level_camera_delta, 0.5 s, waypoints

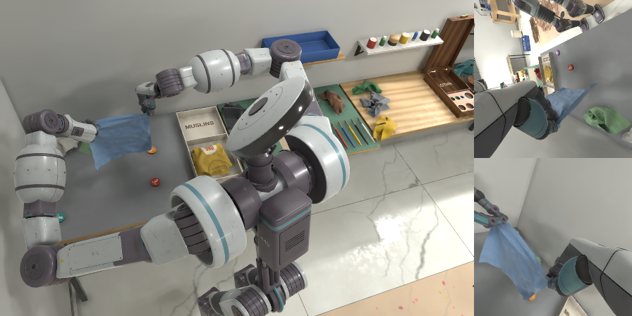R -227 1193 1140, -1 100 0, -68 -1 74, 0, tips 21 53 152, 30 65 156, 6 55 152. L -446 1196 1046, -13 55 83, -93 -36 9, 0, tips 18 -51 153, 30 -61 154, 6 -58 153. Base. Camera 1531, 8 78 61, 99 -10 0

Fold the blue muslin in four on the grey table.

R501500500500500500500t504527487i498475489m501496498 L500500500499500500500t507469485i498522490m501508495 B500500500
